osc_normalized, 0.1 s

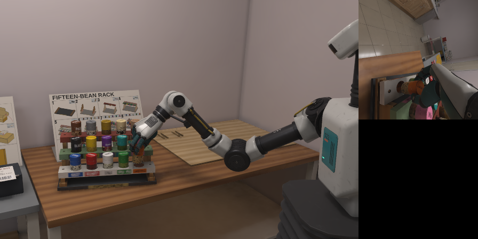R 652 -321 135, 39 -25 -89, 55 84 0, 31, tips 15 23 124, 24 69 125, 5 69 125, -10 43 56, -22 42 51. Base. Camera 542 892 612, -3 -96 -28, -100 2 4

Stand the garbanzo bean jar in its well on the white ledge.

[0.000, 0.000, 0.000, 0.000, 0.000, 0.000, 0.66, 0.000, 0.000, 0.000, 0.000, 0.000, 0.000, 0.000, 0.000, 0.000, 0.000, 0.000, 0.000, 0.000, 0.000, 0.000, 0.000, 0.000, 0.000]
